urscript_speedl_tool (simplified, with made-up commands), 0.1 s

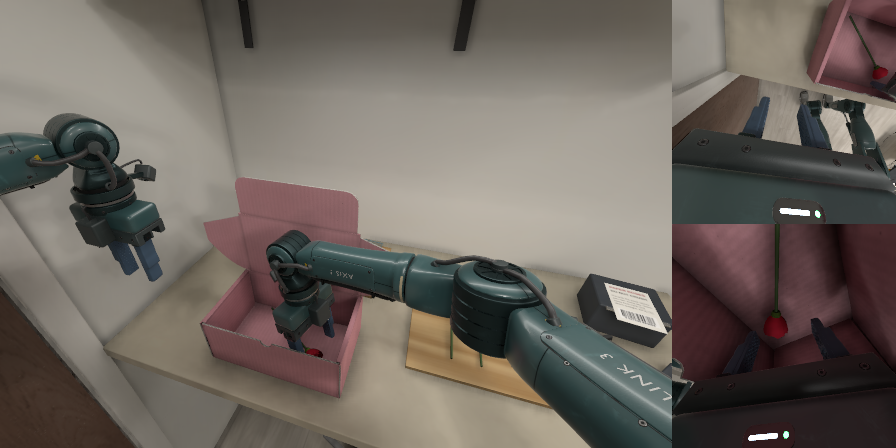R -38 505 351, 18 97 -15, 58 2 81, 72. L -316 321 362, 0 100 -1, 95 0 -30, 40. Base. Camera 549, 0 54 84, 100 0 0

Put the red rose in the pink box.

right: speedl(in_tool([0.012, -0.001, 0.059, 0.03, -0.01, 0.12]), a=5)
right: rq_move(87)
left: speedl(in_tool([0.000, 0.000, 0.000, 0.00, 0.00, 0.00]), a=5)
left: rq_move(163)
set_base([0.000, 0.000, 0.00])
